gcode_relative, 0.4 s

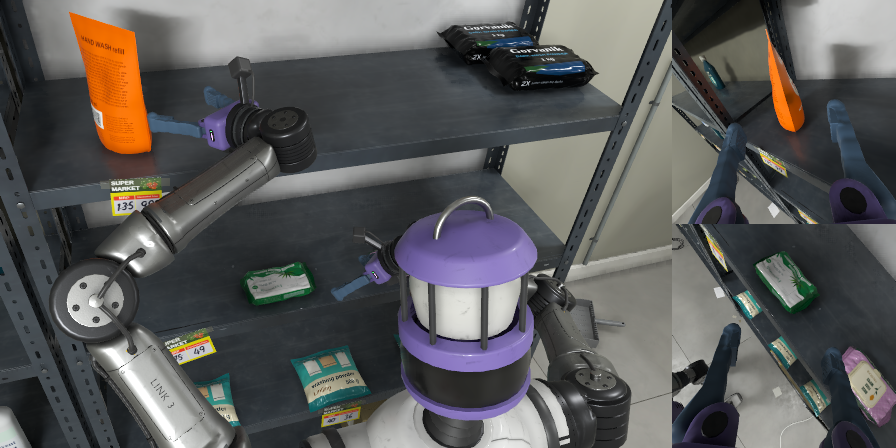R 502 -37 127, 49 43 -76, 66 -75 0, 100. L 539 256 531, 79 60 -12, 60 -80 0, 100. Camera -294 299 975, 73 -27 -63, -30 -95 5

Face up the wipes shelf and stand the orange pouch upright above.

M2
